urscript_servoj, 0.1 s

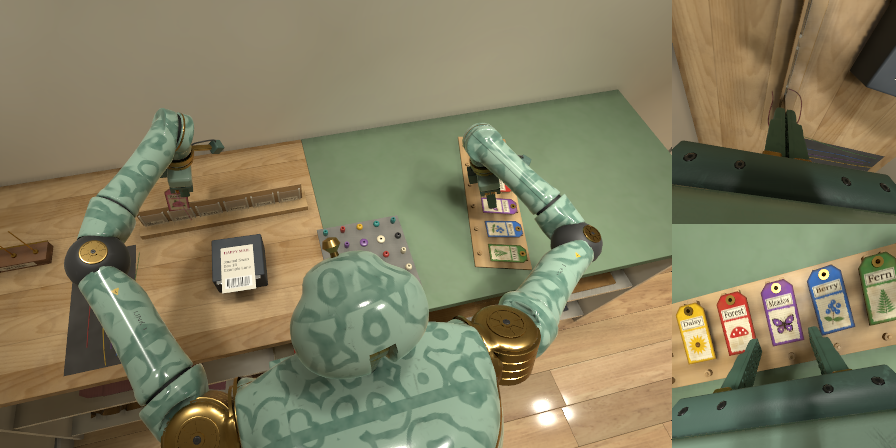R joints 79 64 -59 92 124 -152 -168, 506 -497 70, -14 -38 -91, -94 33 1, 59. L joints 120 28 -107 63 -118 110 -95, 659 261 145, 5 16 -99, -100 4 -5, 1. Torso joints 204. Base. Camera 20 84 964, 48 -16 -86, -27 -96 2
servoj([1.3781, 1.1097, -1.0259, 1.6037, 2.1611, -2.6491, -2.9406]) # right
rq_move(119) # right
servoj([2.1004, 0.4820, -1.8660, 1.1014, -2.0671, 1.9243, -1.6531]) # left
rq_move(253) # left
set_torso([0.204])
set_base([0.000, 0.000, 0.0000])

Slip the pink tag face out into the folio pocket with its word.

servoj([2.0798, 0.5124, -1.8309, 1.0637, -2.0144, 1.9109, -1.7051]) # left
rq_move(255) # left
